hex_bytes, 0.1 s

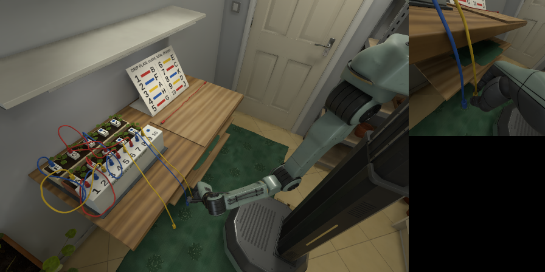R 22 964 482, -39 92 2, 14 3 99, 1, tips 19 41 149, 22 69 150, 8 53 79, -13 50 71. Base. Camera 1613, 6 72 69, 100 -9 0

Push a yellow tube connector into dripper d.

800800800800800800FFF80080080080080080080180E7EF80080A7EA800800800
